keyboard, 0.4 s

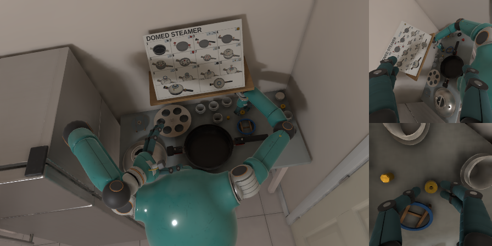R 183 1299 854, 1 100 4, 81 -3 59, 39, tips 0 -29 145, 12 28 146, -12 27 146. L -143 744 368, 47 45 76, 37 68 -64, 126, tips 0 75 145, 12 -74 147, -12 -74 147. Base. Camera 2178, -10 85 52, 99 12 0

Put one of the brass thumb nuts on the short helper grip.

R> f11 k1
